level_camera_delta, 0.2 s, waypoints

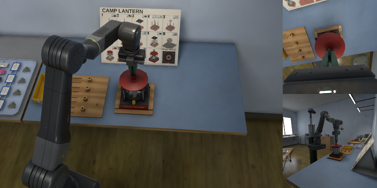R -66 1066 941, 0 100 0, 98 0 -20, 7. Camera 2067, -2 80 60, 100 3 0

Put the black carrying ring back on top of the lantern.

R499501500500500500493
